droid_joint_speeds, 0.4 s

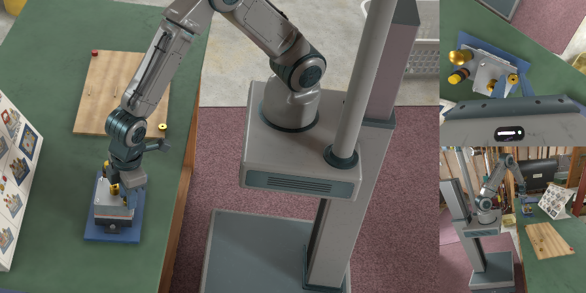R joints -34 37 15 103 -14 42 -159, 422 362 106, 0 -1 -100, -57 82 0, 30. Torso joints 511. Base. Camera 194 1416 1286, 2 -73 -68, -99 -10 8

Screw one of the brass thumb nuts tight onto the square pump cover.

[0.01, -0.01, 0.01, 0.01, 0.00, -0.03, -0.02, 0.91, 0.000, 0.000, 0.000, 0.000]
